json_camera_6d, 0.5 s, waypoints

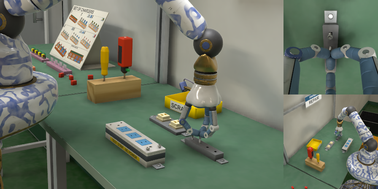R 159 111 1144, -4 96 29, 100 3 3, 3, tips 0 -10 133, 8 5 133, -8 4 133. Base. Camera 467, 3 -96 -28
{"arm": {"position": [0.159, 0.111, 1.144], "rotation": [-0.022, -0.289, 0.957, 0.999, 0.028, 0.031], "gripper": 0.003, "thumb": [0.000, -0.010, 0.133], "index": [0.008, 0.005, 0.133], "middle": [-0.008, 0.004, 0.133]}, "base": [0.000, 0.000, 0.000]}

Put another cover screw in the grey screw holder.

{"arm": {"position": [0.159, 0.115, 1.145], "rotation": [-0.022, -0.289, 0.957, 0.999, 0.025, 0.031], "gripper": 0.000, "thumb": [0.000, -0.006, 0.130], "index": [0.005, 0.002, 0.130], "middle": [-0.004, 0.001, 0.130]}, "base": [0.001, 0.000, 0.000]}
